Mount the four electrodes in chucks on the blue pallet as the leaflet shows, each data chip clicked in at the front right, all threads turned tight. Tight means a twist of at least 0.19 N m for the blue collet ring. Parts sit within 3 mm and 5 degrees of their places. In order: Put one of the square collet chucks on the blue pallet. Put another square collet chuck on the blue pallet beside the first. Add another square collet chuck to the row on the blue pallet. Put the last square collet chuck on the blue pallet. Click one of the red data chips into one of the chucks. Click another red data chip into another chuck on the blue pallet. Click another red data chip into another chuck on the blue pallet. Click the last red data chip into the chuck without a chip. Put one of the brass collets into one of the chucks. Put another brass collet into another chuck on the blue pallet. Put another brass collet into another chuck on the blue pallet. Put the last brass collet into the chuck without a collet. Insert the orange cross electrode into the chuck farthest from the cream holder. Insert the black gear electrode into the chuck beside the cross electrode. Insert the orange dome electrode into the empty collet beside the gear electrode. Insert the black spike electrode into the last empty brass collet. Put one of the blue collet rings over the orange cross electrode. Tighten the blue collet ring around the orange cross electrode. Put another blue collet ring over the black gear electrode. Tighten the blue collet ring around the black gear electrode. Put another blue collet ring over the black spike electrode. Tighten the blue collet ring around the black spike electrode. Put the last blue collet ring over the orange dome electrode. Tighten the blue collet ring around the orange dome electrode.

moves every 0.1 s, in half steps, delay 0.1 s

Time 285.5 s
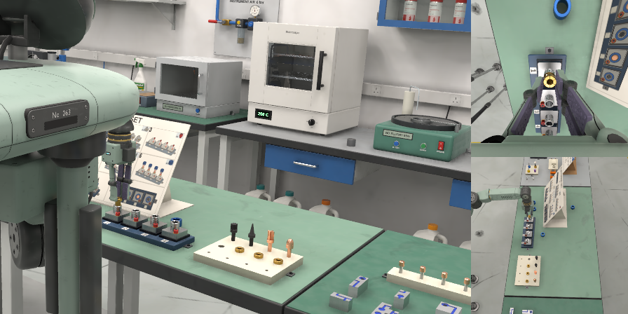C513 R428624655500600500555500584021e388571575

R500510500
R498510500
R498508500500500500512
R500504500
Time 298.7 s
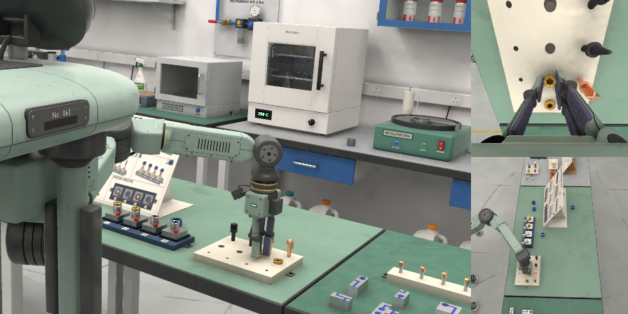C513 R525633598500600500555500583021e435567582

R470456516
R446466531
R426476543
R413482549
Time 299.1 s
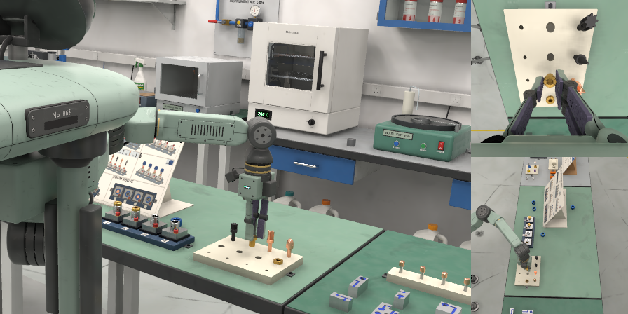C513 R518625601500600500555500583021e430564581

R406484552
R406484552
R404482554
R406482554
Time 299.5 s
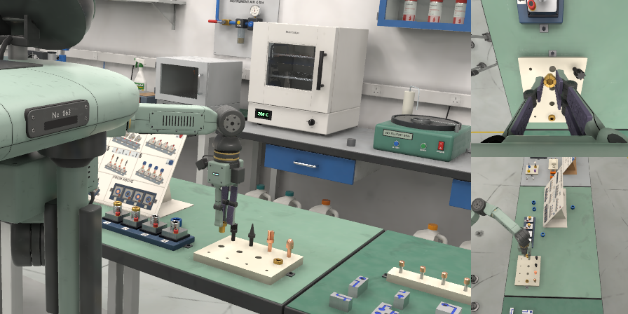C513 R499621612500600500555500583021e414562580

R408482555e443504489
R406482554e447508489
R408484553e451504486
R411488551
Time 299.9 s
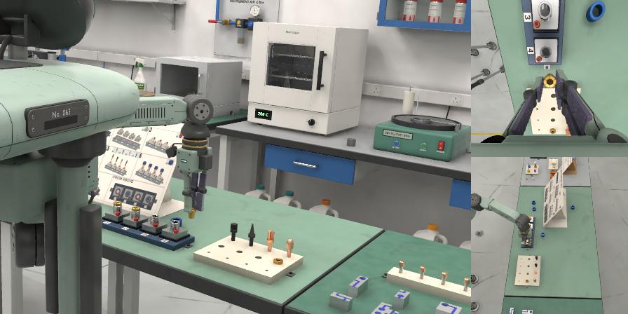C513 R476617625501600499555500583021e399563577

R413492549
R426506541
R444518531
R467526518
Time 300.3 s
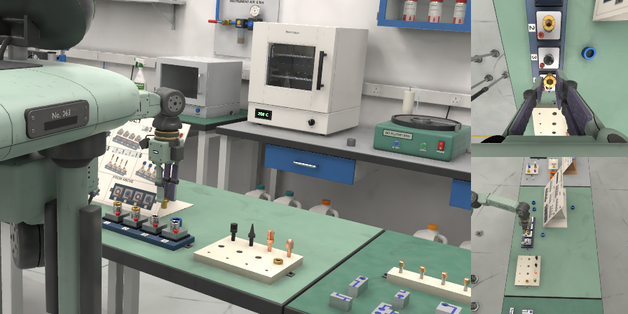C513 R461616634501600499555500583021e393564575

R487526508
R498516502
hold
hold
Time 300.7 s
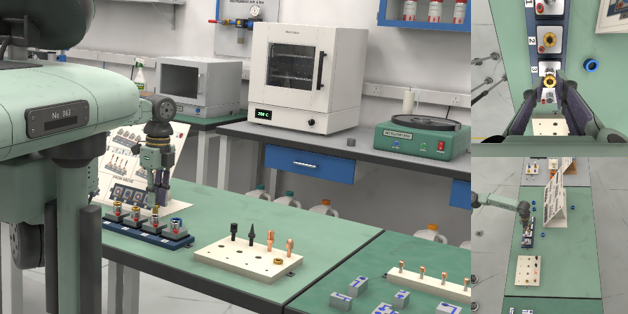C513 R456621637500600500555500583021e391566575

hold
R500500500
R500502500
R500506500
R500510500
R500510500
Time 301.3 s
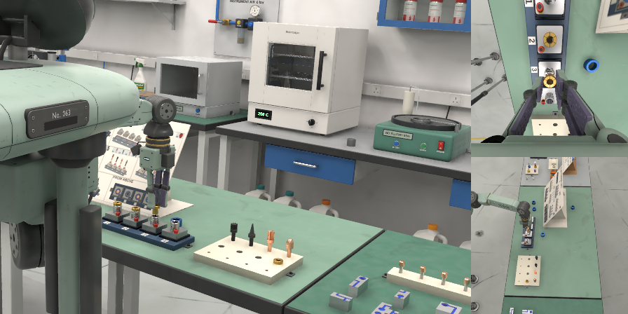C513 R456622637500600500555500583021e391567575

R500510500
R500510500
R500512500
R500510500
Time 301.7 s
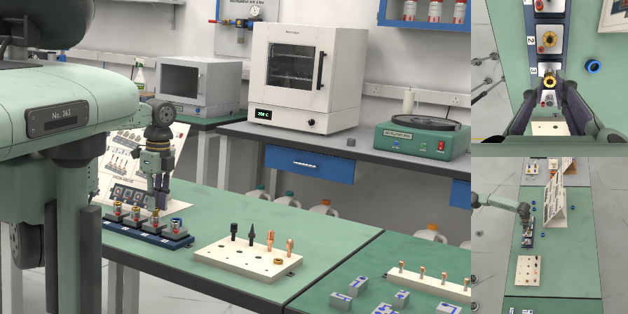C513 R456624637500600500555500583021e390568575

R500510500
R500510500
R500510500500500500512
R500506500
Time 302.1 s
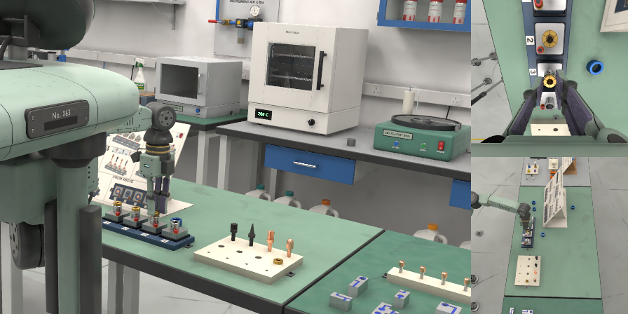C513 R456626637500600500555500583021e390569575

hold
hold
hold
hold
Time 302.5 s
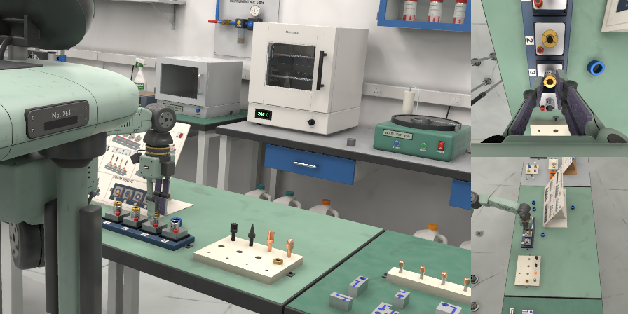C513 R456627637500600500555500583021e390569575

hold
hold
hold
hold
R500478500
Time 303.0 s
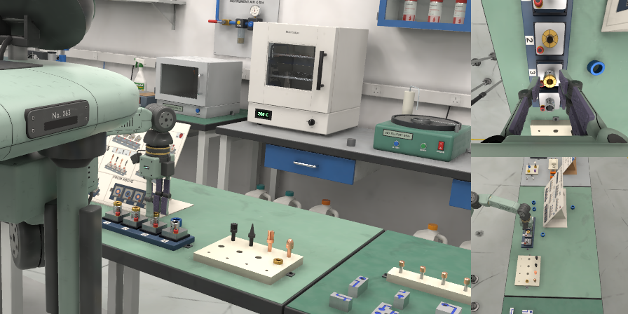C513 R456627637500600500555500583033e390569575

R504458499
R522456487
R544468473
R567484462
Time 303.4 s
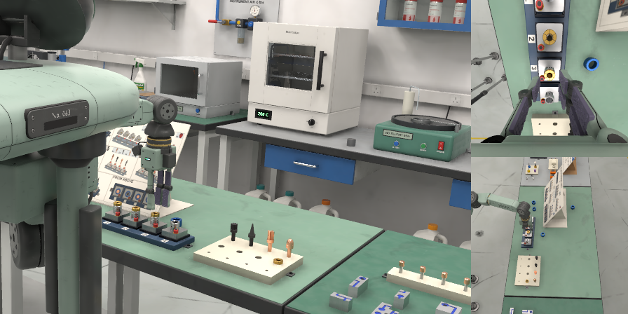C513 R459620635500600500555500583033e393565575

R585494452
R594500446
R594500446
R594502444
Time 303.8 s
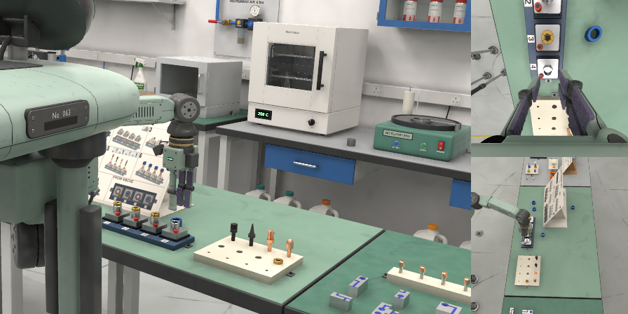C513 R477618625500600500555500583033e402562577

R594504444
R594504446
R596504446e564518518
R594502446e566532521
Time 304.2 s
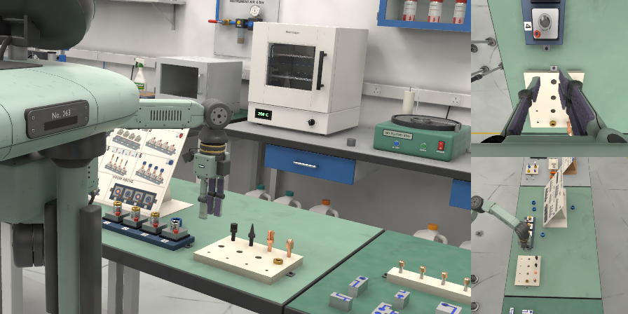C513 R497619613500600500555500583033e415563580

R592504447e569522513
R594504446
R589504449
R579504454
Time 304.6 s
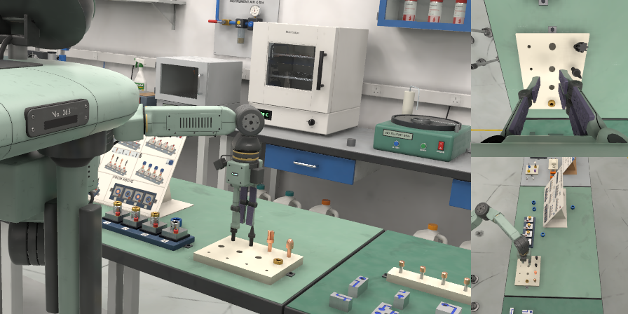C513 R515620602500600500555501583033e427565582

R570510459
R559530467
R548550474
R535558480
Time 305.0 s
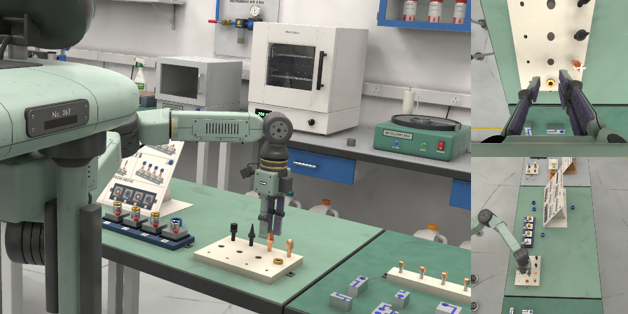C513 R530623594500600500555500583033e441567581

R526552485
R513542492
R504532497
R498518500
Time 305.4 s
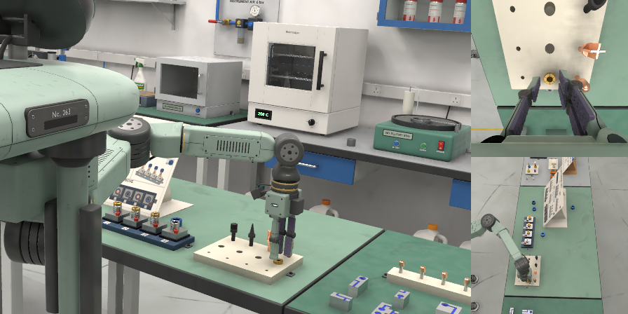C513 R536634590500600500555501583033e446572581

hold
R500500500
hold
R500500500500500500479
hold
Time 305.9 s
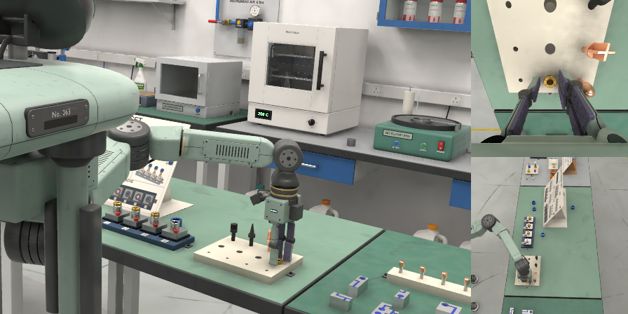C513 R536636590500600500555500583033e446573582

hold
hold
hold
hold
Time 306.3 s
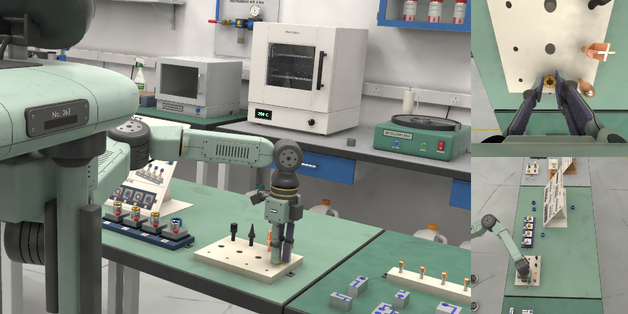C513 R536636590500600500555500583021e446573582

hold
hold
R500478500
R500456502
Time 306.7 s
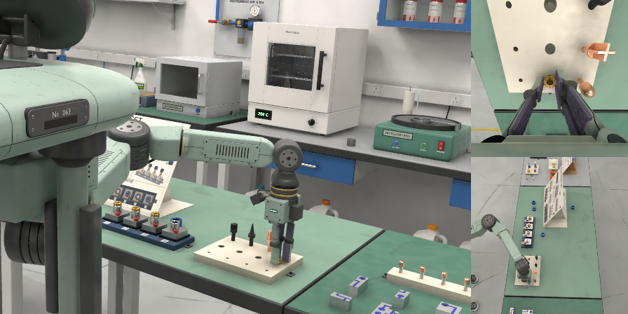C513 R536636590500600500555500583021e446572581

R489448507
R472456515
R448466530
R428476541
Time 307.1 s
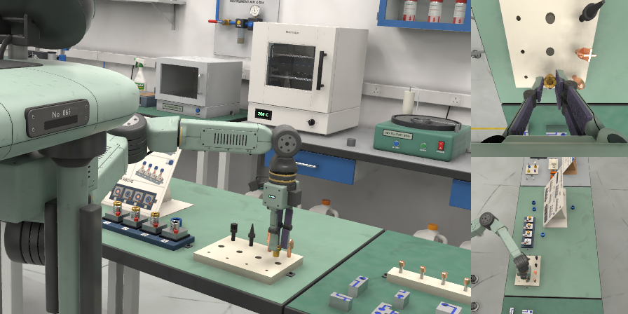C513 R532626592500600500555500583021e441567581

R415482548e424498508
R411482551
R408482553
R409482551
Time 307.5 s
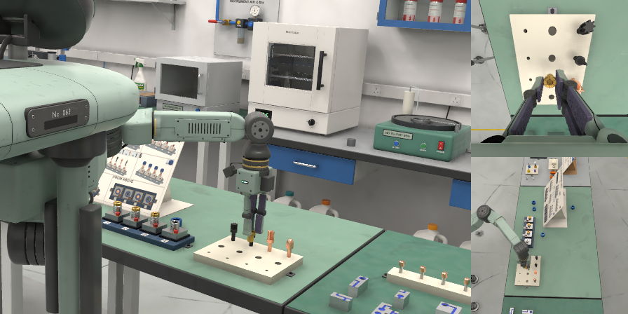C513 R514622603501600500555500583021e424566582

R409482549
R409482551
R409482551
R408484553
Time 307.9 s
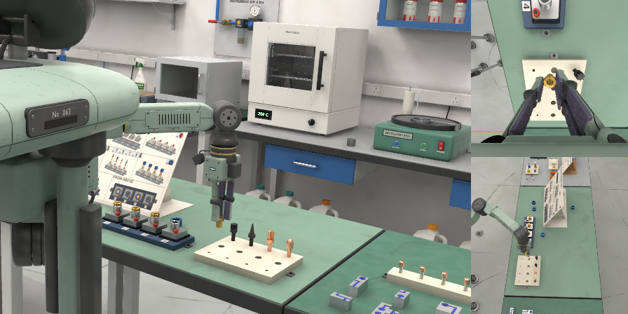C513 R497618612501600500555500583021e412565581

R411488551
R421494546
R432506540
R448518528
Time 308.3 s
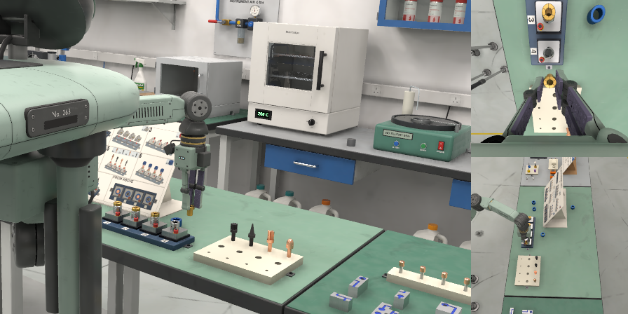C513 R478616623500600499555500583021e400565578

R470524516
R489524507
R498516502
hold
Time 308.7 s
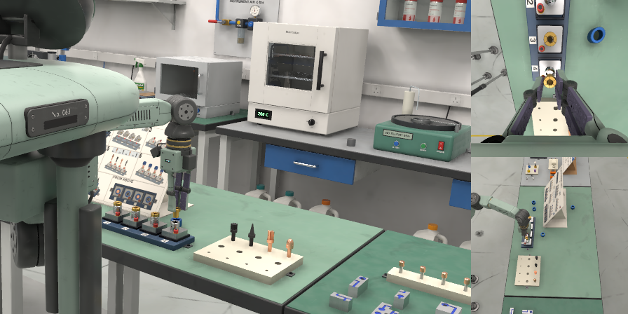C513 R471620627500600500555500583021e396567577

hold
R500500500
R500502500
R500504500
R500506500
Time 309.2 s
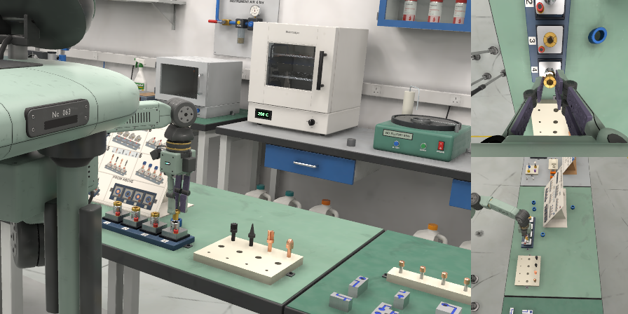C513 R470621627500600500555500583021e396568577

R500508500
R500510500
R500510500e498510502
R500510500e498510502
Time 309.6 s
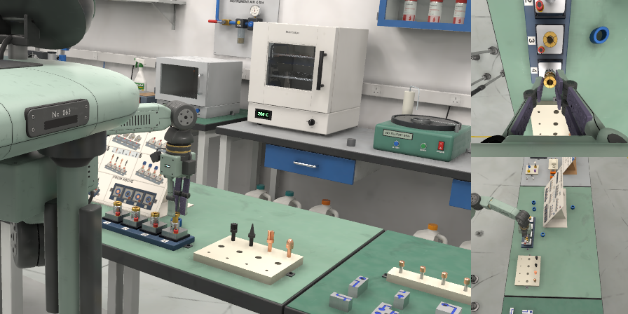C513 R470623627500600500555500583021e395568577

R500510500e498510502
R500510500
R500510500
R500512500
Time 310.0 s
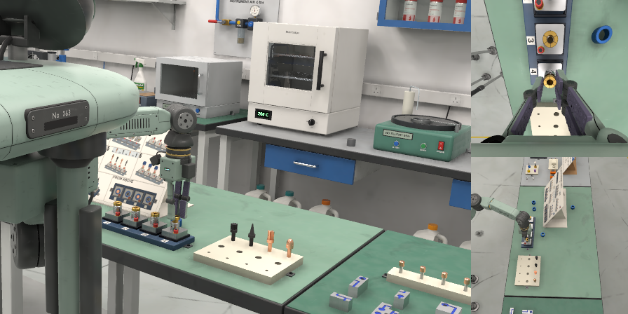C513 R470625627500600500555500583021e395571578

R500510500500500500512
R500506500
hold
hold
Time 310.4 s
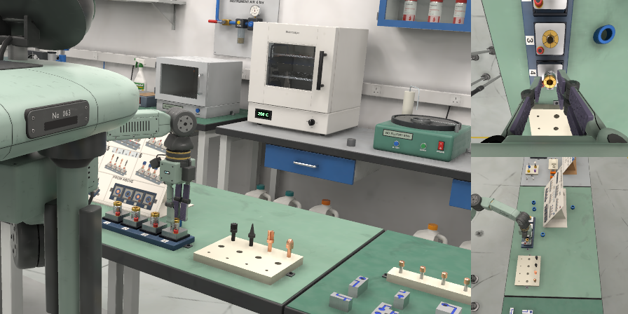C513 R470627627500600500555500583033e395571578

hold
hold
R500478500
R504460499
R523456493
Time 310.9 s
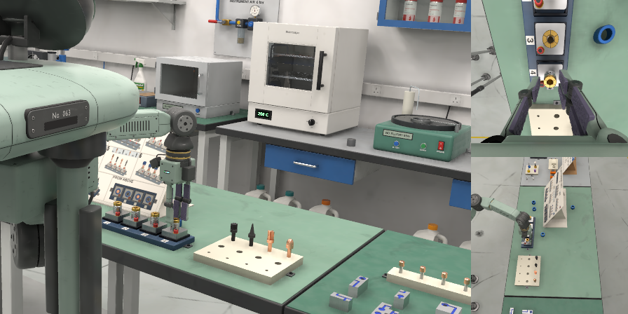C513 R470624627500600500555500583033e396569578

R546468486
R575480479
R592488476
R601494471
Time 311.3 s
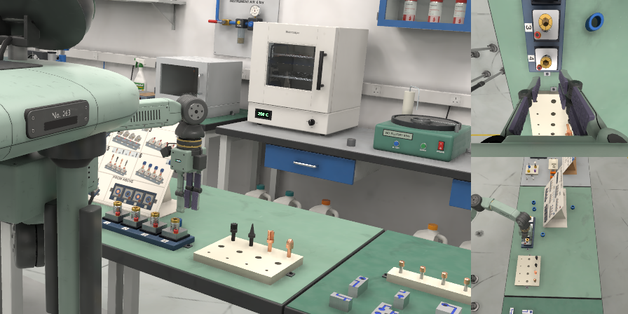C513 R480618624500600500555500583033e402567579

R603494469
R601494471
R605494469
R605496469
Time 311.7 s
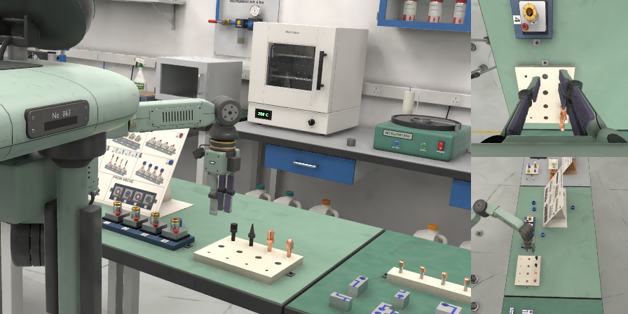C513 R504617617500600499555501583033e425566582

R600498473
R592502474
R580510476
R559524483
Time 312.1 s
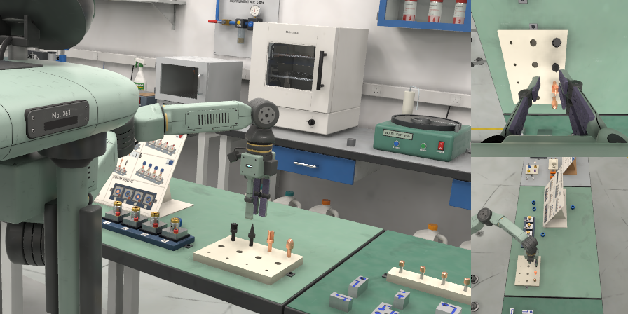C513 R525617611499600499555501583033e443567580

R540540489
R519552496
R506558499
R500546500
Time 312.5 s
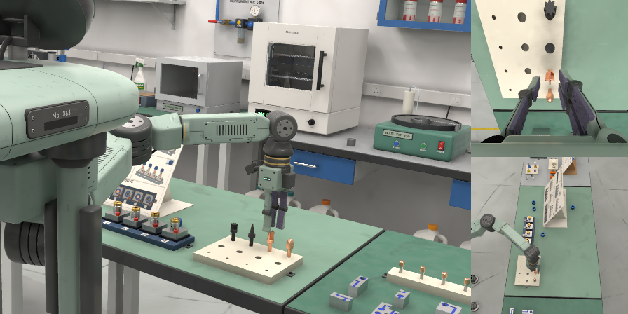C513 R532624609499600499555501583033e447570580

R498534500
R498516500
R500506500
hold
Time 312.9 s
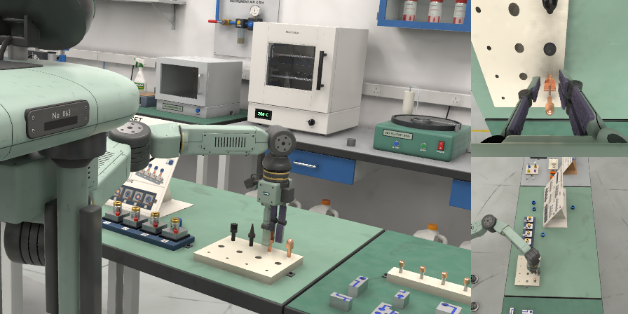C513 R532632609500600500555500583033e446573582

hold
R500500500500500500476
hold
hold
hold
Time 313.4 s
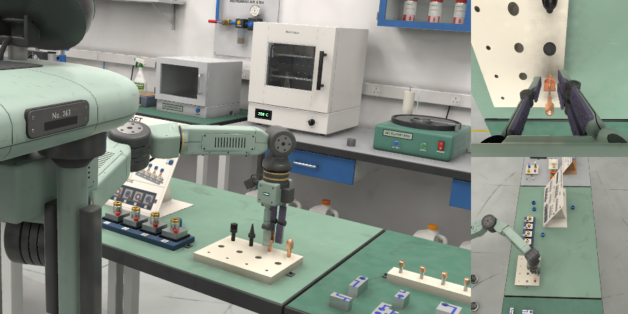C513 R532632609500600500555500583026e446573582

hold
hold
hold
hold
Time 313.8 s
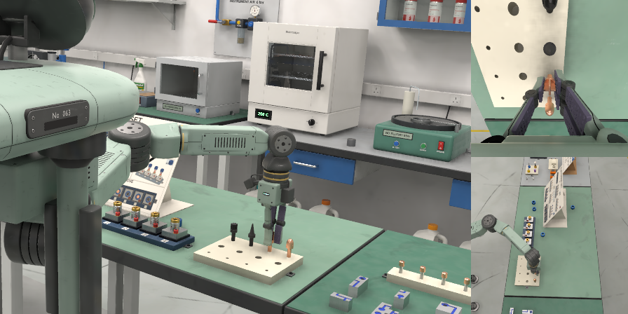C513 R532632609500600500555500583016e446573582

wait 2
R500476500
R498452502
R487428506
R474422511
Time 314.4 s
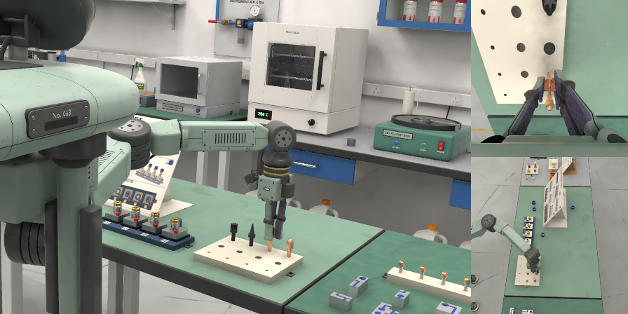C513 R532625610500600500555500583016e446569581

R470422512
R468434514
R457460519e467490502
R440486527e451498508
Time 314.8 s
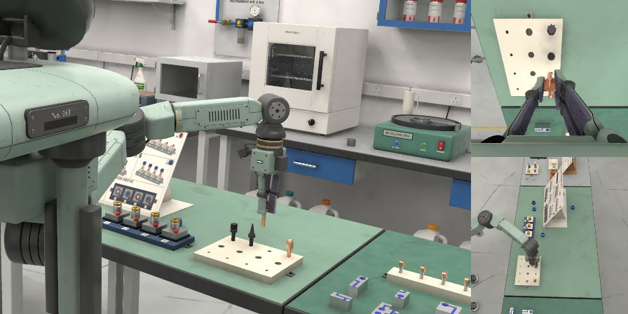C513 R525610612500600500555500583016e441564580

R421500536e432498507
R408498541e423498504
R402498544
R402500544
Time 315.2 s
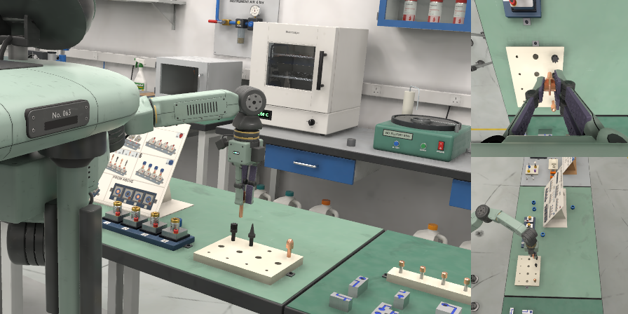C513 R510609619500600500555500583016e429563581

R400500543
R402498544
R397498545
R397500545
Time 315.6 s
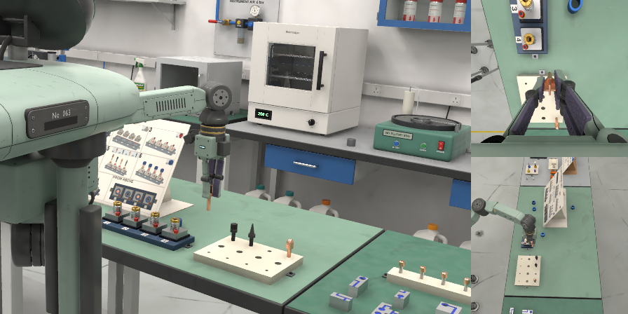C513 R489609628500600500555500583016e414564580

R400500543
R402498544
R400498543
R398500543
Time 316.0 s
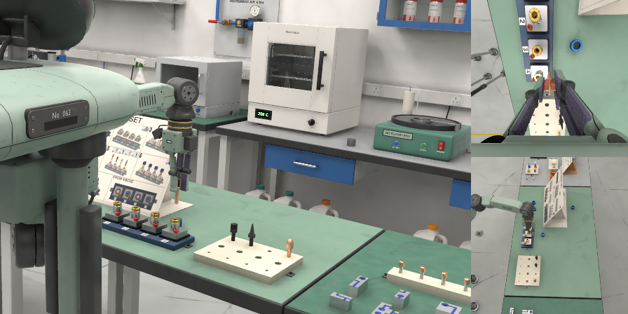C513 R465609639500600500555500583016e400565577

R400500543
R399500545
R406500542
R412504539
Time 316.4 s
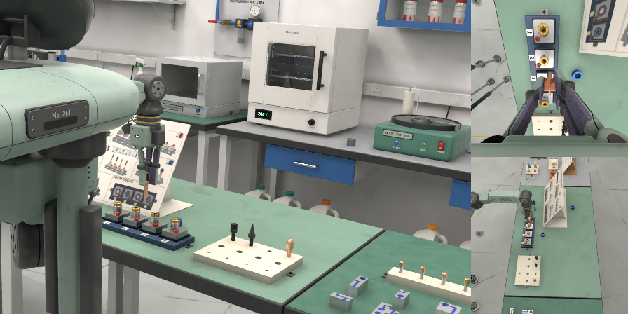C513 R446609647500600499555500583016e394566576

R425510533
R442518525
R468526514
R487526506
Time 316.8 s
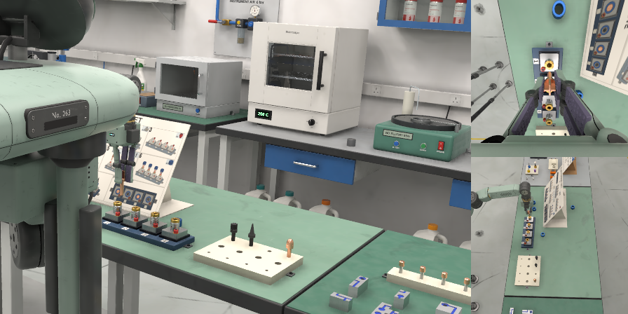C513 R429612655500600499555500583016e390569575

R498516502
hold
hold
hold
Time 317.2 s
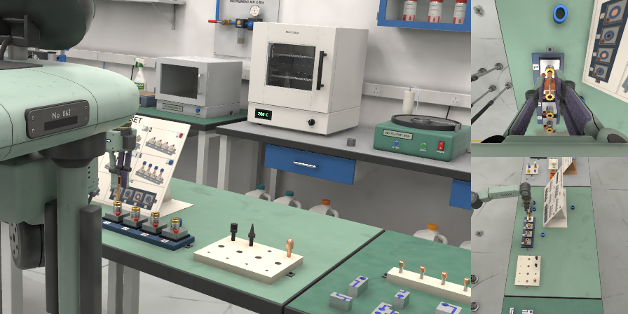C513 R428615655500600500555500583016e389570575

R500500500
R500502500
R500504500
R500508500
R500510500
R500510500
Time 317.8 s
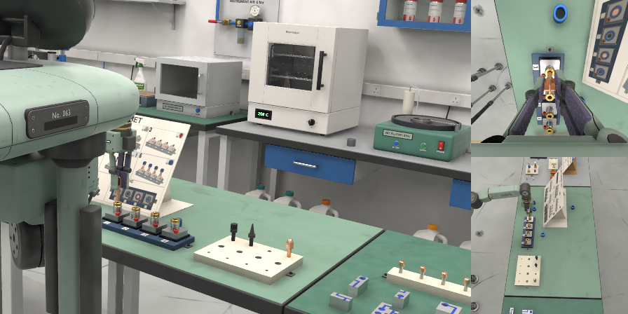C513 R428616655500600500555500583016e389570575

R500510500
R500512500
R500512500
R500510500
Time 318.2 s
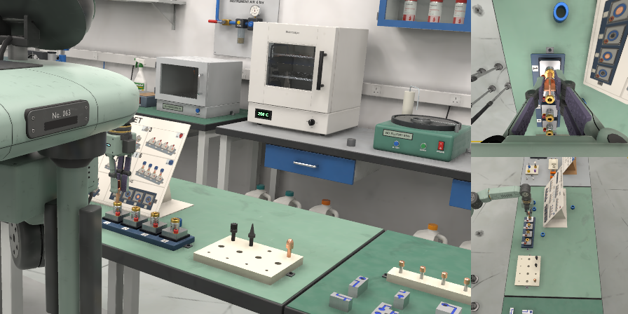C513 R428618655500600500555500583016e389571575

R500510500
R500510500
R500510500
R500510500
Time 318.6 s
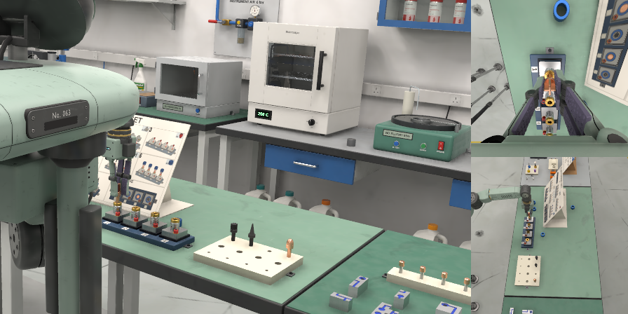C513 R428621655500600500555500583016e388572575

R500510500
R500510500
R500510500500500500514
hold
